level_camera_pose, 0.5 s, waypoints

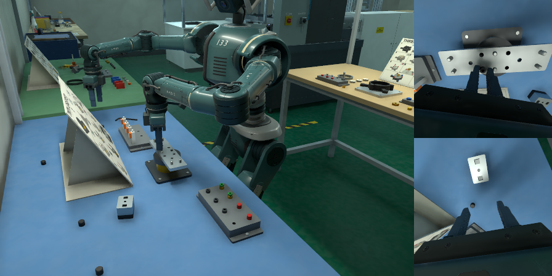R -478 449 1357, 0 100 -1, 9 1 100, 58. L -155 471 972, 0 100 1, 14 1 -99, 16. Base. Camera 556, 0 42 91, 100 -1 0
R381612589500600499509501600058 L461618493500600501514501401016 B500500500

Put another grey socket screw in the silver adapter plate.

R381612589499600499509501600058 L462614492500600501521501402016
